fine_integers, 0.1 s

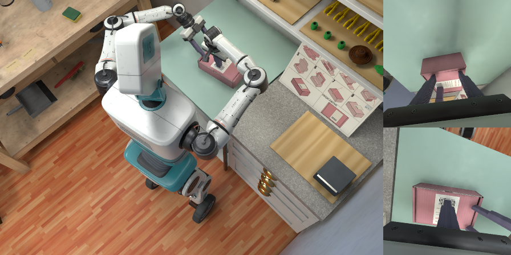R 501 15 84, 12 -1 -99, 3 100 0, 0. L 543 105 82, 0 -63 -77, 100 -4 4, 70. Base. Camera -258 -545 1530, 26 30 -92, 58 -81 -10
50054,1539,8441,508,30193,-79,0,54347,10487,8222,18690,17667,-6307,6968,0,0,0

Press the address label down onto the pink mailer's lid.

50348,1515,7497,511,30210,-81,13,54154,10520,6444,18829,17911,-6316,6995,-2,-3,1
